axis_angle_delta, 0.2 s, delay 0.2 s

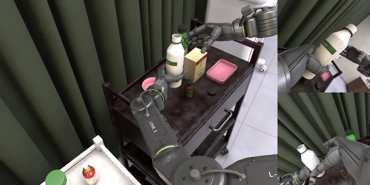R 528 -49 979, 45 82 -36, 85 -52 -12, 80, tips 12 -7 104, 18 85 105, 3 85 106, -11 86 102, -23 85 87. L 541 -3 907, -54 -84 -4, -84 54 2, 15, tips 13 -25 102, 17 -61 105, 3 -44 103, -10 -58 102, -24 -58 91. Camera 296 541 1440, 42 -53 -73, -83 -55 -8

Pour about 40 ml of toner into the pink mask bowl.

right position: 1.4 2.6 -0.7; rotation: 0.92 0.40 -0.02 0.5; gripper: 7.7; thumb: 0.0 0.2 0.0; index: 0.0 -0.2 0.0; middle: 0.0 -0.2 0.0; ring: 0.0 -0.2 0.0; little: 0.0 0.0 0.0
left position: 0.0 0.0 0.0; rotation: 0.67 -0.74 -0.04 0.1; gripper: 0.1; thumb: 0.1 -2.9 -1.2; index: 0.0 0.8 -0.1; middle: 0.1 1.2 -0.6; ring: 0.0 0.0 0.0; little: 0.0 0.2 0.0
